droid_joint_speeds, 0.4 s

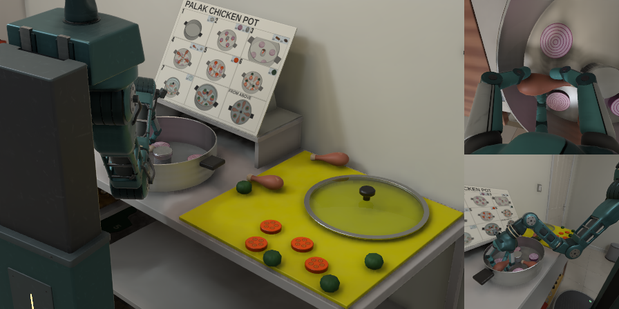R joints -29 26 104 15 -77 164, 524 290 55, 20 18 -96, -64 -72 -27, 43, tips 0 -30 152, 22 12 151, -30 17 152. Torso joints 620. Base. Camera -947 -932 978, 76 47 -46, 53 -85 1

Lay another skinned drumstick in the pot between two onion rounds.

[0.00, -0.08, -0.11, 0.01, 0.19, -0.05, 0.81, 0.003, -0.015, 0.006, 0.008, -0.006, 0.004, -0.024, 0.019, 0.012, 0.000, 0.000, 0.000, 0.000]
